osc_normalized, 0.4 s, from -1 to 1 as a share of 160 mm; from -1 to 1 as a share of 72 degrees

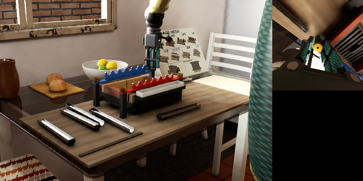R 856 -450 165, 1 0 -100, -30 95 0, 34. Base. Camera -76 756 515, 62 -73 -30, -76 -65 2

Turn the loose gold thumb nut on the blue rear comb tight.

[-0.002, -0.006, -0.001, -0.007, -0.003, 0.667, 0.39, 0.000, 0.000, 0.000]
